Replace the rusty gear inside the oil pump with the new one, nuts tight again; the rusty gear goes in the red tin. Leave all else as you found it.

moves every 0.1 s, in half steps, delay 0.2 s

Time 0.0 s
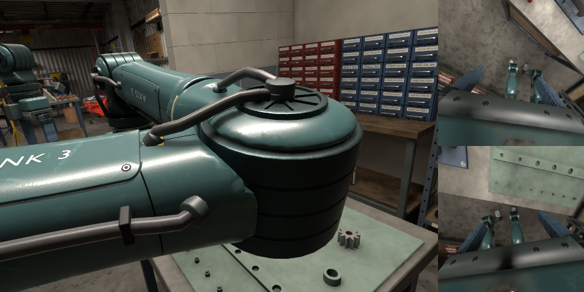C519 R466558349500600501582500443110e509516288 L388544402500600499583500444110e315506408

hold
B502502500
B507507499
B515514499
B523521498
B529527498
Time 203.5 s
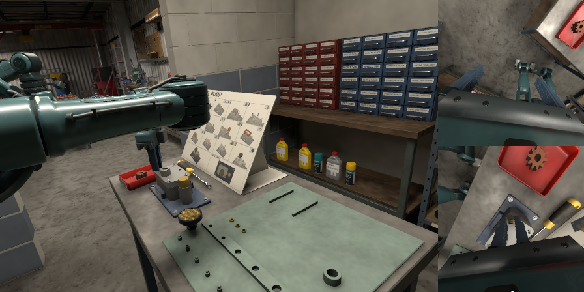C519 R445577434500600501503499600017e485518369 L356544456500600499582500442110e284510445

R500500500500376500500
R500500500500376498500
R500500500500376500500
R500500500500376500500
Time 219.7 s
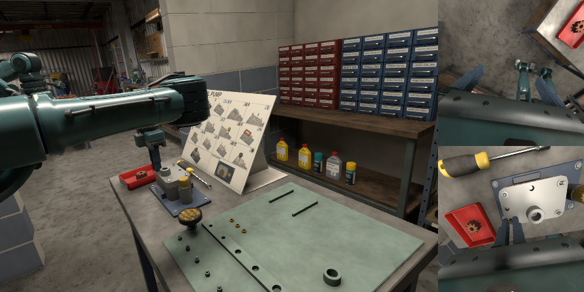C519 R445578433500600501546501411009e485516369 L356544456500600499582500442110e284510445

R502500500500624500500
R502500500500624498500
R502500500500624498500
R502500500500624500500
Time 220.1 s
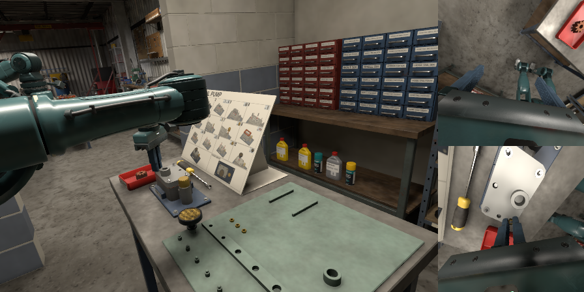C519 R445578434500600501459500409009e485516369 L356544456500600499582500442110e284510445

R500500500500624500500
R500500500500624500500
R500500500500624498500
R500500500500624498500
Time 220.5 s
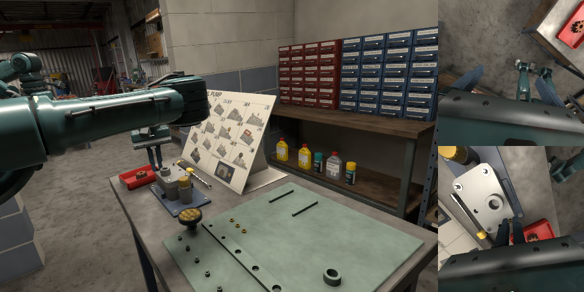C519 R445578434500600500403500475009e485517369 L356544456500600499582500442110e284510445

R500500500500624500500
R500500500502624500500
R500500500502624500500
R500500500500624500500
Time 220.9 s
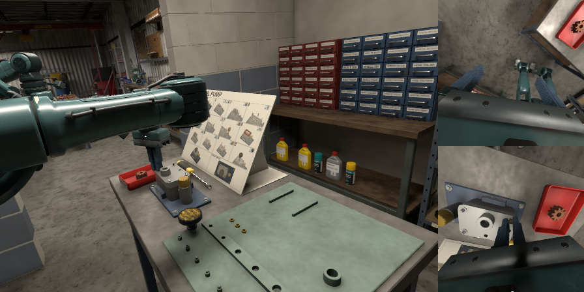C519 R445578434500600500420500560009e484517369 L356544456500600499582500442110e284510445

R500500500500622500500
R498500500500610500500
R500500500500590500500
R500500500500552500500
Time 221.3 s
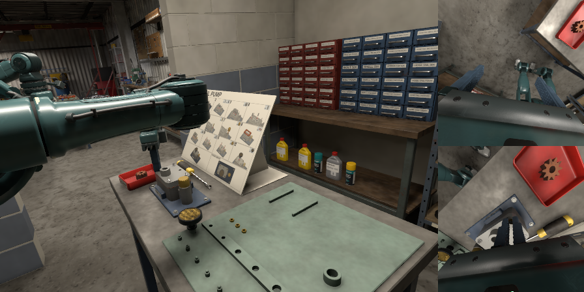C519 R445578433500600500496500600009e485518369 L356544456500600499582500442110e284510445

R500500500500520500500
hold
hold
R500500500500500500510
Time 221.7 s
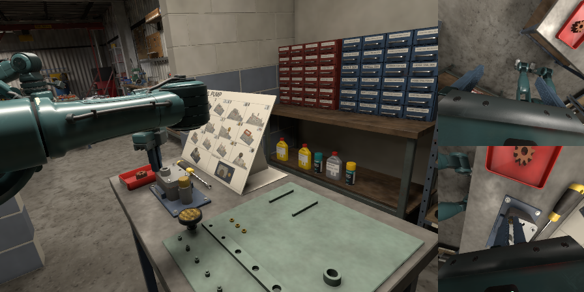C519 R445578433500600500536500593010e484519369 L356544456500600499582500442110e284510445

R500500500500500500507
hold
hold
R500498500500498500500
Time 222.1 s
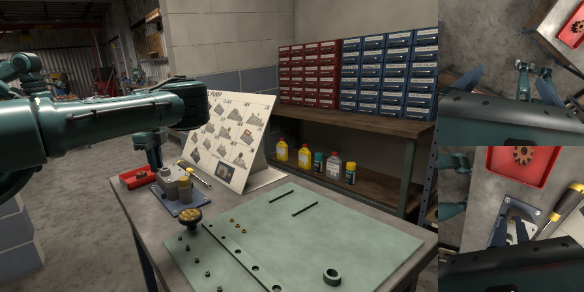C519 R445578433500600500537500593017e484519369 L356544456500600499582500442110e284510445

R500488500500488500500
R504476498500472500505
R516468486500446500500
R531464469500424500500
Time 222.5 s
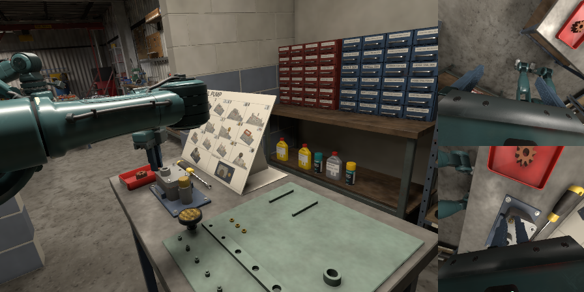C519 R445576433500600500531500595018e485518369 L356544456500600499582500442110e284510445

R555474447500412500500
R574488430500406500500
R584500420498404500500
R586504420498404500500
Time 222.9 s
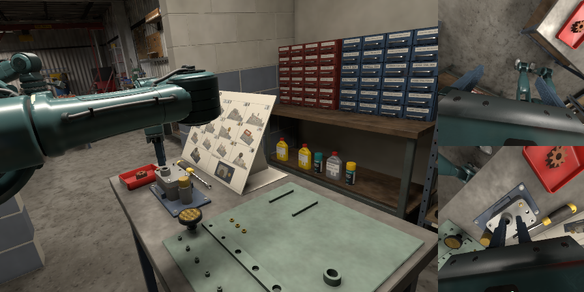C519 R454570425500600501476499597022e490515362 L356544456500600499582500442110e284510445

R586506420498404500500
R584510420500404500500
R580520422500404500500e522498401
R578532424498404500500
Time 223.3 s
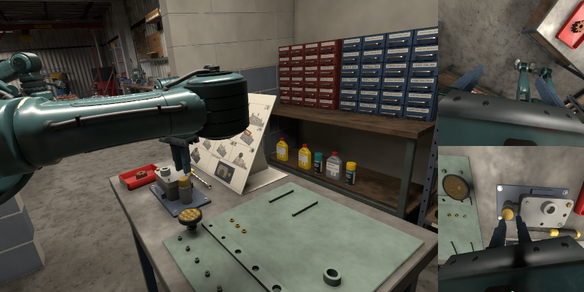C519 R472571409500600501420500560022e500515341 L356544456500600499582500442110e284510445

R578544428498402500500
R576554430500404500500
R569556436500412500500
R559552443500424500500
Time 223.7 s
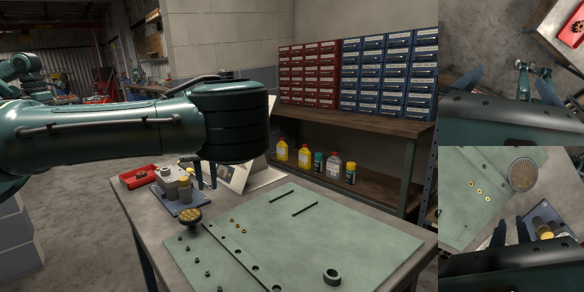C519 R489578393500600501400500494022e503517321 L356544456500600499582500442110e284510445

R539540463500448500500
R522528481500472500500
R508514494
hold
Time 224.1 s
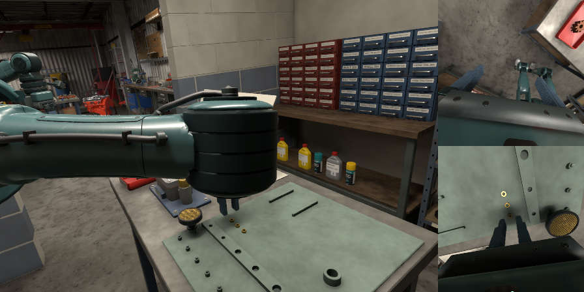C519 R500588383500600501414500449022e503519309 L356544456500600499582500442110e284510445

hold
R500506502
R498514502500498500500
R498522502
R498524502
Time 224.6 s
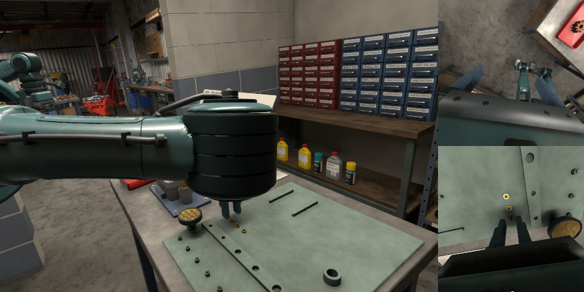C519 R500590383500600501415500448022e503520308 L356544456500600499582500442110e284510445

R498520502
R500512502
hold
hold
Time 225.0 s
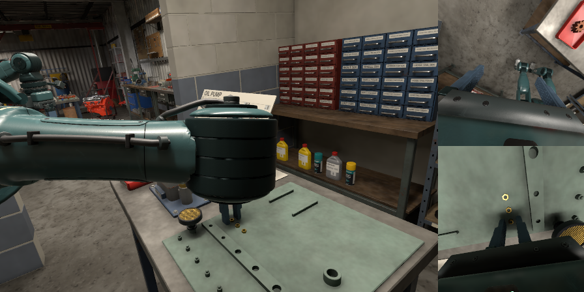C519 R500594383500600500415500447022e503522309 L356544456500600499582500442110e284510445

R500502500500500500478
hold
R500502498
hold
